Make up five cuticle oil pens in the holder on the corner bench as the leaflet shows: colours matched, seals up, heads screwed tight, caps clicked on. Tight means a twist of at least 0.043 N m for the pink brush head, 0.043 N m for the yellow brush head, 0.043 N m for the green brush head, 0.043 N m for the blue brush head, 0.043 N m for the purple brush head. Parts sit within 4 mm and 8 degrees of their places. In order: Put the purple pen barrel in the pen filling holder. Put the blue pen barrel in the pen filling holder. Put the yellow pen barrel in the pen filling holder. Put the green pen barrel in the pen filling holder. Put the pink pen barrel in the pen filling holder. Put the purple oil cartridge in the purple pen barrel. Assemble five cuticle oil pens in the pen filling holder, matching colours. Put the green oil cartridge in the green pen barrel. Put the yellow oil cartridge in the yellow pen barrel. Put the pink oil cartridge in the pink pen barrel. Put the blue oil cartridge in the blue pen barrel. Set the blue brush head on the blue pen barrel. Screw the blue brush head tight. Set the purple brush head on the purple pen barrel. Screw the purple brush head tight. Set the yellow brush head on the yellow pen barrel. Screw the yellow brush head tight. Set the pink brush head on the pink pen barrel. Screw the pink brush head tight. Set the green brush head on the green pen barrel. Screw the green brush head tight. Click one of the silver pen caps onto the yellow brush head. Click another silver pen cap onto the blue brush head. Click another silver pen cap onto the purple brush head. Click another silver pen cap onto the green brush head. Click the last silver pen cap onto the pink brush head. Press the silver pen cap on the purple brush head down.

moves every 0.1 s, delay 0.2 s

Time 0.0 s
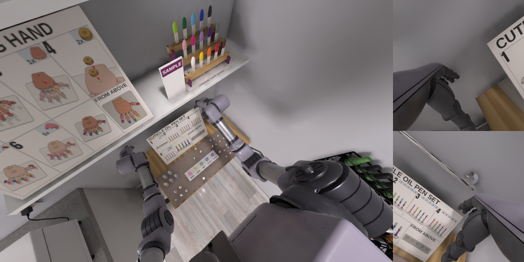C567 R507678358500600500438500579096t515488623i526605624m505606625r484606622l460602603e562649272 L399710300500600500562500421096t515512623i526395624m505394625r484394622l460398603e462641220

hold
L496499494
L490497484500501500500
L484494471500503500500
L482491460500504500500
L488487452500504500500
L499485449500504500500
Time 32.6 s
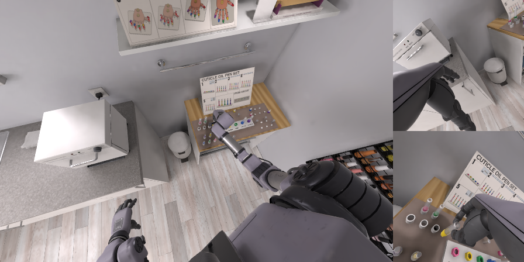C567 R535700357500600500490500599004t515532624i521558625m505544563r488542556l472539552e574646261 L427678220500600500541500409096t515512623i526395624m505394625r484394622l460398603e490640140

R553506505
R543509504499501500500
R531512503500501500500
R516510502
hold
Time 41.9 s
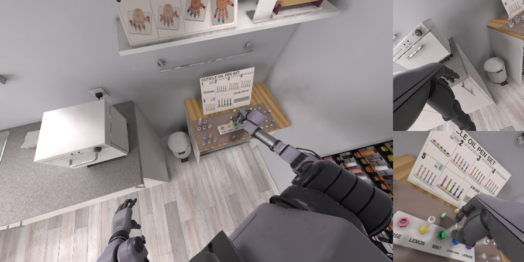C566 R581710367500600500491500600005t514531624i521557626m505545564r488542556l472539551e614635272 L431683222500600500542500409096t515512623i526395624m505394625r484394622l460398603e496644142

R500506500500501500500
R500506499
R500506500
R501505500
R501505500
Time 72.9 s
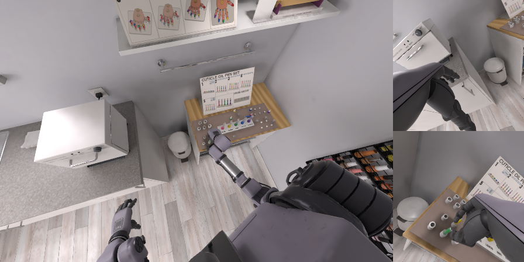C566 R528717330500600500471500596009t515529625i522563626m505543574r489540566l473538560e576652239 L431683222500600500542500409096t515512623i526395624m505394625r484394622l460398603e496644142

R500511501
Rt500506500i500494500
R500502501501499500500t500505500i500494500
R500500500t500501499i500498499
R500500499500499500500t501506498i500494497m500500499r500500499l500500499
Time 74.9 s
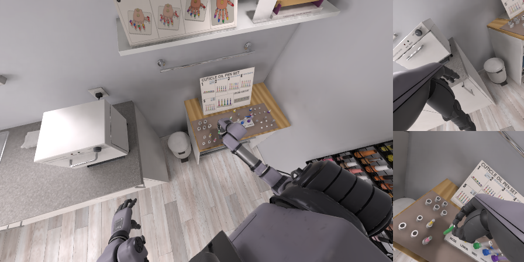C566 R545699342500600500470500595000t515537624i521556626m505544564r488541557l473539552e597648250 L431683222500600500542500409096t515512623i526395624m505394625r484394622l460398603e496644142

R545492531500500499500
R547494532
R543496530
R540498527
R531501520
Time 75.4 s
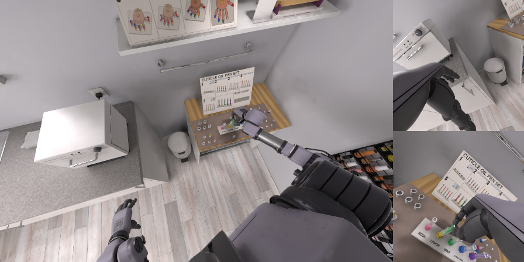C566 R569694359500600500470500595000t515537624i521556626m505545562r488542556l472540551e622629270 L431683222500600500542500409096t515512623i526395624m505394625r484394622l460398603e496644142

R522502514
R511502507
hold
hold
hold
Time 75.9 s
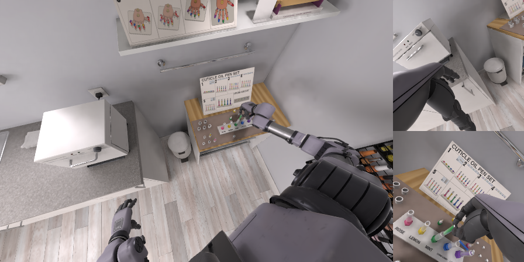C566 R581695367500600500470500595000t515537624i521556626m505545562r488542556l472540551e629618278 L431683222500600500542500409096t515512623i526395624m505394625r484394622l460398603e496644142

R499501500
R499503500
R499504500
R500505501
R500506501
R500506500
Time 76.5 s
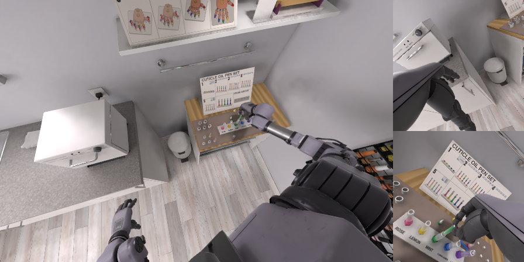C566 R581696367500600500470500595000t515537624i521556626m505545562r488542556l472540551e628619278 L431683222500600500542500409096t515512623i526395624m505394625r484394622l460398603e496644142

R500506499
R500505500
R500506500
R500506500
R500506500
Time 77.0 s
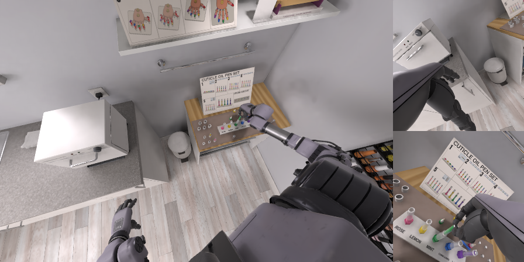C566 R581699367500600500470500595000t515537624i521556626m505545562r488542556l472540551e626623277 L431683222500600500542500409096t515512623i526395624m505394625r484394622l460398603e496644142

R500505500
R500505499
R500506499
R500506500
R500506500
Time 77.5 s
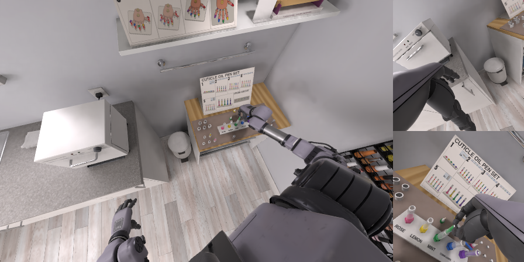C566 R581702367500600500470500595000t515537624i521556626m505545562r488542556l472540551e623625275 L431683222500600500542500409096t515512623i526395624m505394625r484394622l460398603e496644142

R500505500
R501506500
R500506500
R500505500
R500505500
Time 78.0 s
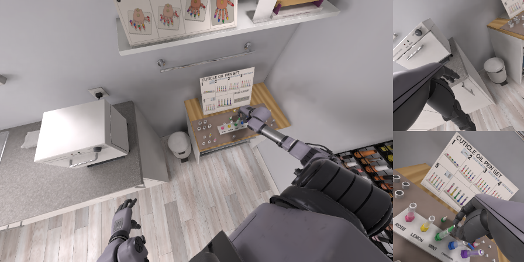C566 R581705367500600500470500595000t515537624i521556626m505545562r488542556l472540551e621628275 L431683222500600500542500409096t515512623i526395624m505394625r484394622l460398603e496644142

R500506500
R500506499
R500506499
R500506500
R500506500
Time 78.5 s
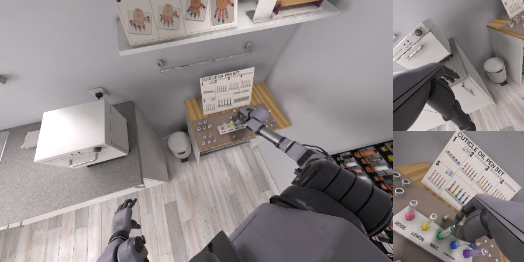C566 R581708367500600500470500595000t515537624i521556626m505545562r488542556l472540551e619630274 L431683222500600500542500409096t515512623i526395624m505394625r484394622l460398603e496644142

R500505500
R500505500
R500505500
R500500500
R501500498
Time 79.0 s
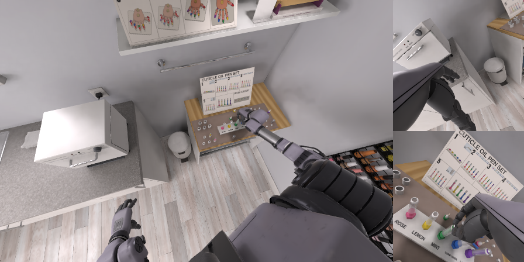C566 R581710367500600500470500595000t515537624i521556626m505545562r488542556l472540551e617632274 L431683222500600500542500409096t515512623i526395624m505394625r484394622l460398603e496644142

hold
hold
hold
Rt504511496i499488495r500501500
Rt503509497i499490496
R500500500500499500500t501503499i500496499r500500499
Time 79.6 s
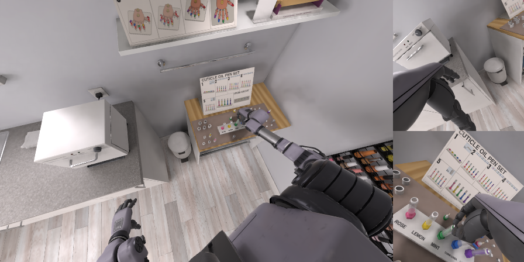C566 R581710367500600500470500595000t515537624i521556626m505545562r488542556l472540551e617632274 L431683222500600500542500409096t515512623i526395624m505394625r484394622l460398603e496644142

R500500500500498500500t499500500i500501500r500499500
hold
Rt500499500i500501500
Ri500501500
Rt501497500i500503500
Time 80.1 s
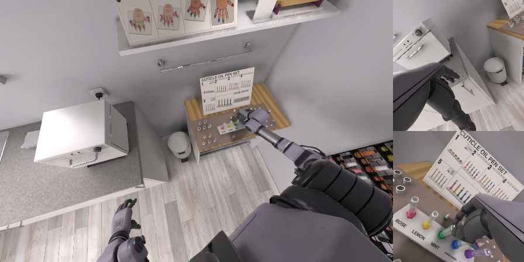C566 R581710367500600500468500595000t514536624i521558626m505545562r488542556l472540551e617631274 L431683222500600500542500409096t515512623i526395624m505394625r484394622l460398603e496644142

Rt501493500i501507500m500499503r500499503l500499502
Ri501505500m500499506r500499505l500499504
R499495500t500496500r500499506l500499505
R498486499500501500500t500499500m500500506r500499506l500499505
R491481495m500500506r500499505l500499504
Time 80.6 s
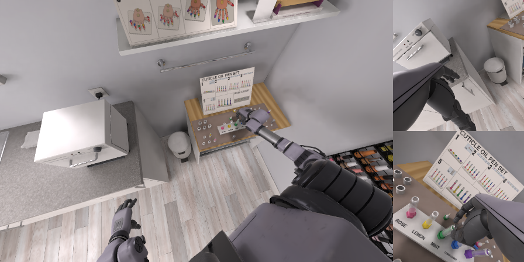C566 R581710367500600500468500595009t515530624i522563626m505544565r488541559l473539553e617631274 L431683222500600500542500409096t515512623i526395624m505394625r484394622l460398603e496644142

R475484488500501500500m500500505
R460491482
R452499479r500500501l500500501
R451505478
R450509477500501500500
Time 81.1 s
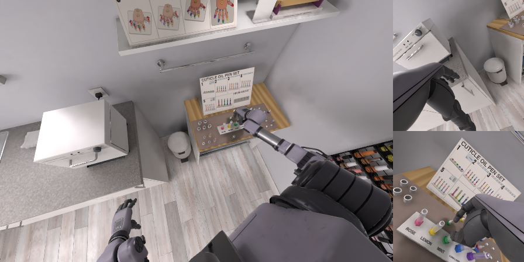C566 R571703362501600500470500595010t515529624i522564626m505543574r489540565l473538559e618632271 L431683222500600500542500409096t515512623i526395624m505394625r484394622l460398603e496644142

R451511478
R451514478
R454516479
R456518480
R465518484
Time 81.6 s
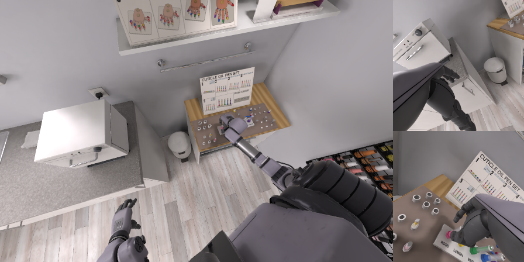C567 R543703348501600501472499596010t515529624i522564626m505543574r489540566l473538560e590643254 L427678220500600500541500409096t515512623i526395624m505394625r484394622l460398603e491640140

R476517489
R488512495500501501500
R496506498
hold
hold
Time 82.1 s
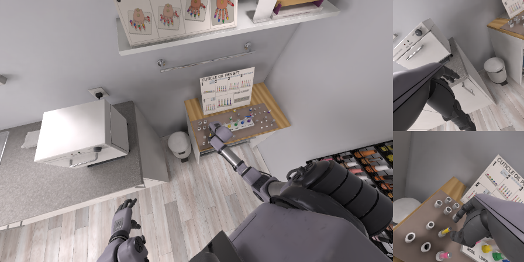C567 R526712340500600500472500596010t515529624i522564626m505543574r489540566l473538560e572648247 L427678220500600500541500409096t515512623i526395624m505394625r484394622l460398603e491640140

hold
hold
R501500500
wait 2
R500500501
hold
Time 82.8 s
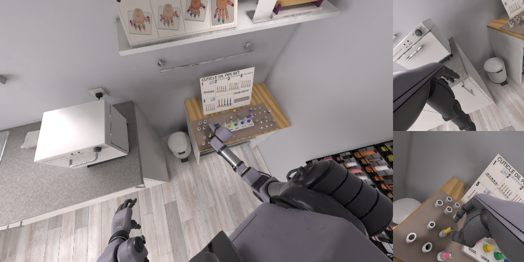C566 R530717343500600500471500596010t515529624i522564626m505543574r489540566l473538560e577653250 L431683222500600500542500409096t515512623i526395624m505394625r484394622l460398603e496644142

R500501500
R500505500
R500510500t500501500i500498500
R499512500t500505500i499495500
R499511500i499495500
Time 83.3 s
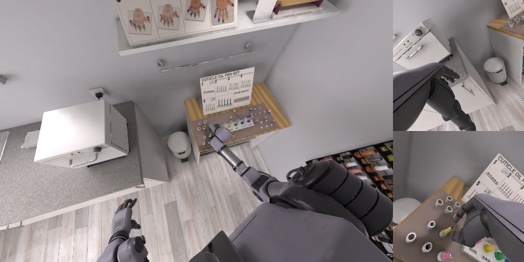C566 R530718343500600500471500596010t515529624i522564626m505543574r489540566l473538560e577653251 L431683222500600500542500409096t515512623i526395624m505394625r484394622l460398603e496644142

R500507500500499500500t500505500i499494500
Rt500504500i499494500
R500500500500499500500t500504500i499494500
R500500500500499500500t500501499i500497499
Rt501505498i500494497r500500499l500500499
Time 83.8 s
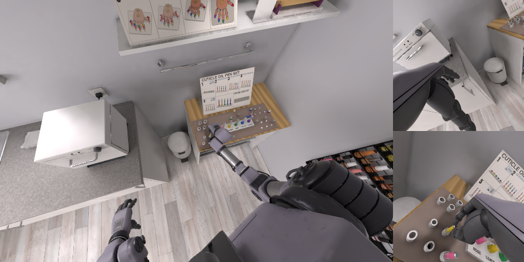C566 R530722343500600500470500596000t515535625i521556626m505543574r489540566l473538560e576653251 L431683222500600500542500409096t515512623i526395624m505394625r484394622l460398603e496644142

Rt501510497i499491496m500500497r500500497l500500497
Rt502512496i499489495
Rm500500497r500500497
R500499500m500500497r500500497l500500498
R500491500m500500497l500500498
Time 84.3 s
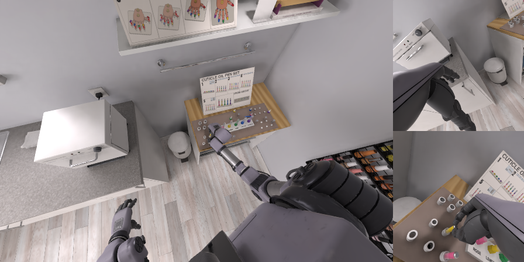C566 R530722343500600500470500595000t514536624i521555625m505543571r489540563l473538557e576653251 L431683222500600500542500409096t515512623i526395624m505394625r484394622l460398603e496644142

R500482500i499489496m500500497r500500497l500500498
R504470502m500500497l500500498
R509461504m500500497r500501497l500501498
R518460509
R527463515m500500497r500501498l500501498
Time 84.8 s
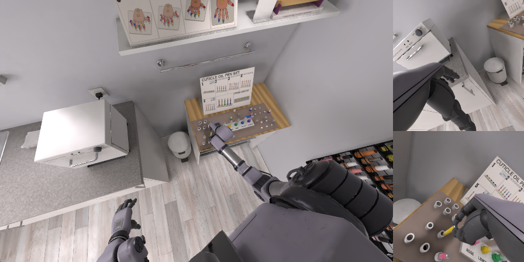C567 R527708341500600501471499596000t514536624i521555625m505544566r489540559l473538554e574648247 L426678220500600500541500409096t515512623i526395624m505394625r484394622l460398603e490640140

R535468519
R540473521
R543480522m500501499r500501499l500501499
R543486523
R541492522
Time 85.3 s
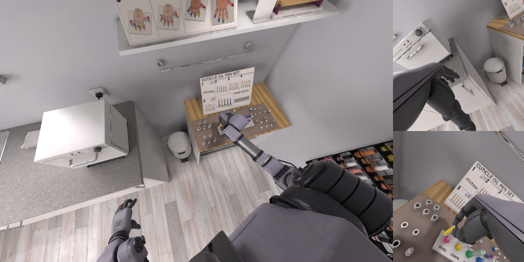C566 R547695352500600501470499595000t514536624i521555625m505544563r488541557l473539552e599646261 L431683222500600500542500409096t515512623i526395624m505394625r484394622l460398603e496644142

R538497520
R530504515
R519509509
R507507504
hold
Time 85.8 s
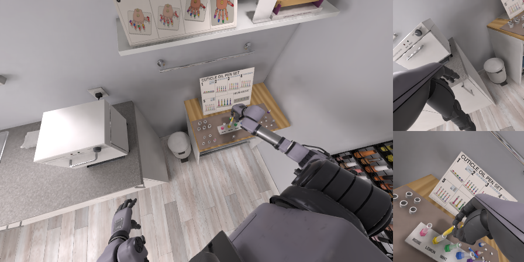C566 R567694363500600500470500595000t514536624i521555625m505545562r488542556l472540551e620629273 L432683222500600500542500409096t515512623i526395624m505394625r484394622l460398603e496644142

R500500501
hold
hold
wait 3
Rt504510497r500501500
hold
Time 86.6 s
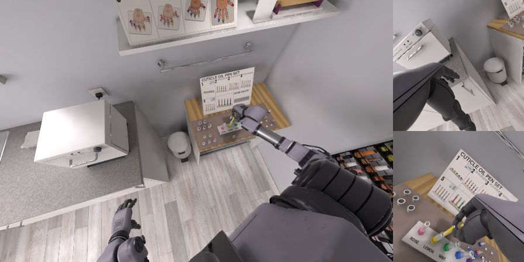C566 R567695363500600500470500595000t514536624i521555625m505545562r488542556l472540551e620629274 L431683222500600500542500409096t515512623i526395624m505394625r484394622l460398603e496644142

hold
R499501500
R499502500
R499503501
R499505501
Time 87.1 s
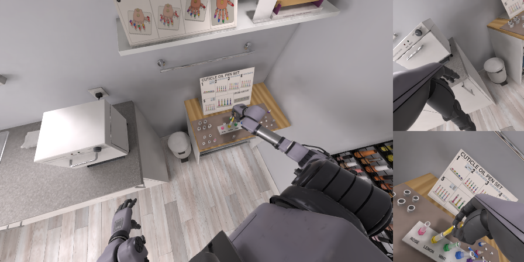C566 R567695363500600500470500595000t515536624i521555626m505545562r488543556l472540551e620630273 L431683222500600500542500409096t515512623i526395624m505394625r484394622l460398603e496644142

R499506500
R500506499
R501506500
R500506500
R500505500
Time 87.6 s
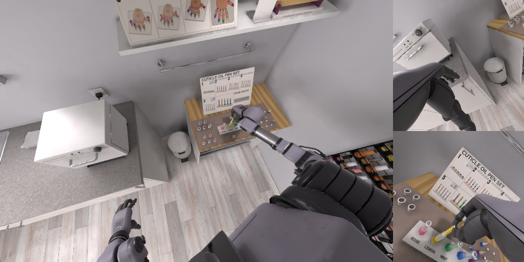C567 R564693360500600500471500596000t515536624i521555626m505545562r488543556l472540551e613627269 L427678220500600500541500409096t515512623i526395624m505394625r484394622l460398603e490640140

R500505499
R501506499
R500506500
R500505500
R500505500
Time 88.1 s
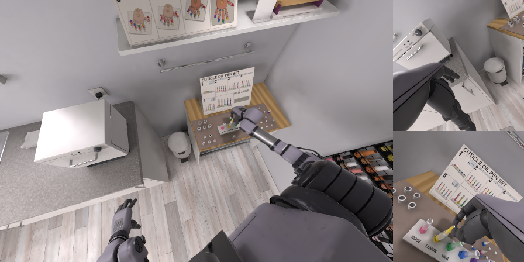C566 R567701363500600500470500595000t515536624i521555626m505545562r488543556l472540551e616633272 L431683222500600500542500409096t515512623i526395624m505394625r484394622l460398603e496644142

R501506499
R500506499
R500506499
R500506500
R500506500
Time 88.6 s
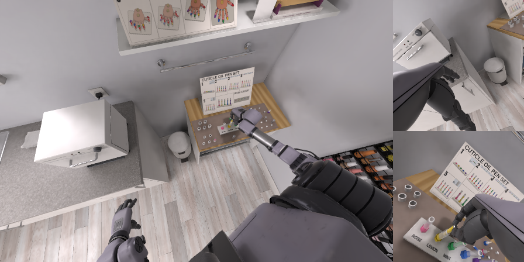C566 R567704363500600500470500595000t515536624i521555626m505545562r488543556l472540551e614635271 L431683222500600500542500409096t515512623i526395624m505394625r484394622l460398603e496644142

R500506500
R500506499
R500505499
R500505499
R500506500
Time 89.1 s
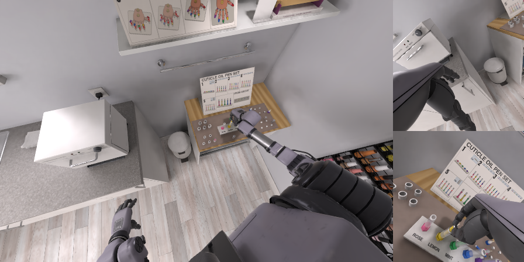C566 R567707363500600500470500595000t515536624i521555625m505545562r488543556l472540551e612637270 L431683222500600500542500409096t515512623i526395624m505394625r484394622l460398603e496644142

R500506500
R500506499
R501506499
R500506500
R500505500
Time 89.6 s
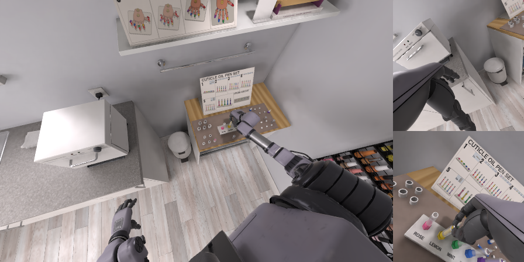C566 R567710362500600500470500595000t515536624i521555625m505545562r488543556l472540551e610638269 L431683222500600500542500409096t515512623i526395624m505394625r484394622l460398603e496644142

R501500499
Rt502509498i499489496
Rt502507498i499491496m500500501
Rt502509497i499491496r500499501l500500501
Rt502511497i499490496
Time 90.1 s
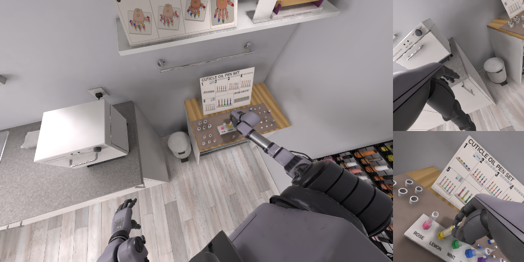C566 R567710363500600500470499595000t515535624i521554625m505545563r488543556l472540551e610638269 L431683222500600500542500409096t515512623i526395624m505394625r484394622l460398603e496644142

hold
R500500500500499500500t502506498i500494498r500501500l500500499
Rt501500500i500499500l500500499
R500500500500498500500t500499500i500500499
Rt500499500
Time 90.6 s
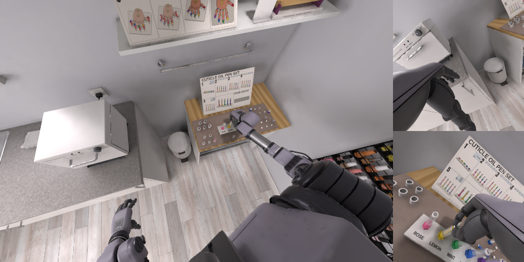C566 R567710363500600500469499595000t514536624i521555625m505545563r488543557l472540551e610638269 L431683222500600500542500409096t515512623i526395624m505394625r484394622l460398603e496644142

Rt500499500i500501500
Rt500499500i500501500
Rt500495500i500505500
Rt501494500i501507500m500499505r500498504l500499504
Rt501496500m500499507r500499505l501498505
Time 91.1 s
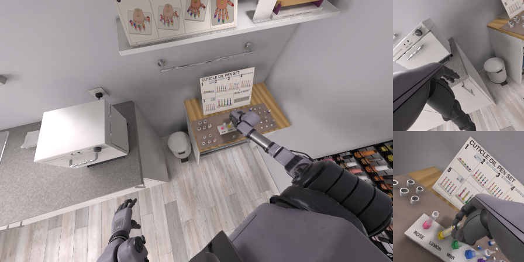C566 R567710363500600500467500595003t514533624i521557625m505545563r488543557l472540551e610638270 L431683222500600500542500409096t515512623i526395624m505394625r484394622l460398603e496644142

R499493499500501500500t500499500m500499507r500499505l501498506
R498485497500502500500t500501500m500500506r500499505l500499504
R489486488l500500503
R477493477499501500500r500499503l500500502
R466501468m500500501
